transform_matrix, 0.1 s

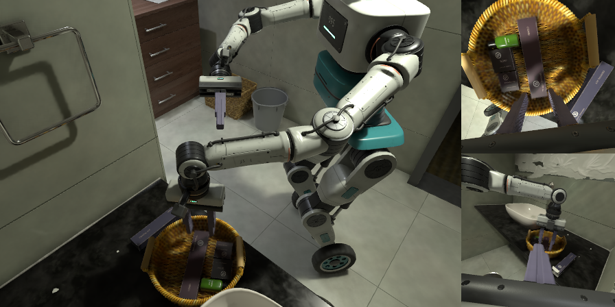R 510 217 220, 9 95 -30, 100 -9 2, 0. L 584 450 55, -1 -5 -100, 97 -24 0, 48. Camera 556 939 746, -8 -75 -66, -99 11 0
right matrix: 0.003 0.996 0.090 0.510 0.301 -0.087 0.950 0.217 0.954 0.024 -0.300 0.220; gripper: 0.000
left matrix: 0.238 0.971 -0.010 0.584 0.970 -0.238 -0.052 0.450 -0.053 0.003 -0.999 0.055; gripper: 0.048

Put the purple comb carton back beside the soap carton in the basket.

right matrix: 0.001 0.996 0.089 0.510 0.301 -0.085 0.950 0.217 0.954 0.026 -0.300 0.220
left matrix: 0.238 0.971 -0.008 0.584 0.970 -0.238 -0.051 0.447 -0.051 0.004 -0.999 0.042
